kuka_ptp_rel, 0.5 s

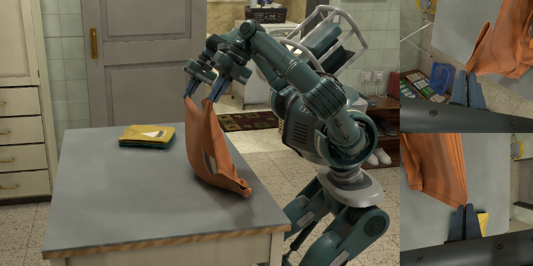R joints 149 41 -120 108 -71 71 -37, 474 -168 262, 52 6 -85, 85 10 52, 3. L joints 136 36 -89 97 -79 101 -23, 449 156 350, 52 6 -85, -85 -10 -52, 4. Torso joints 263. Base. Camera 724 1343 709, -18 -92 -36, -98 19 1

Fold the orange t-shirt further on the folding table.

R: PTP_REL {A1 2.71, A2 4.60, A3 13.29, A4 3.22, A5 -0.91, A6 11.57, A7 4.98}
R: GRIP(5.0)
L: PTP_REL {A1 10.63, A2 -1.00, A3 1.11, A4 -1.96, A5 4.42, A6 3.31, A7 -1.20}
L: GRIP(6.1)
